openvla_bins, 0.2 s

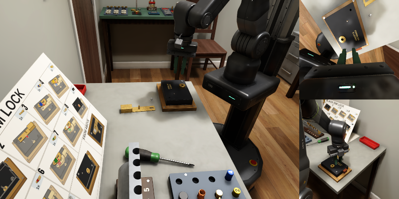R 123 -121 832, -3 81 58, -97 -17 18, 18. Base. Camera 489, 3 -81 -58

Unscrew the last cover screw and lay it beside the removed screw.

139 126 135 126 182 167 42 128 128 128
